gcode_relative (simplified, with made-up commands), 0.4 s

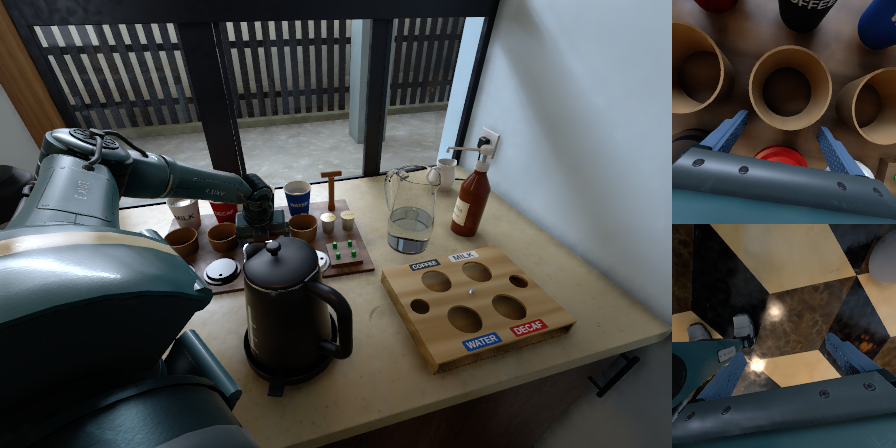R 91 -360 487, 0 -1 -100, 2 -100 1, 110. L 418 626 884, 18 24 -95, 80 -60 0, 96. Base. Head 44 37. Camera 90 58 1421, 58 56 -59, 69 -72 0

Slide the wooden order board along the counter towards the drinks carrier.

T2 G91 G1 X-6.3 Y-16.9 Z-0.4 A0.0 B0.0 C0.0 S96.0
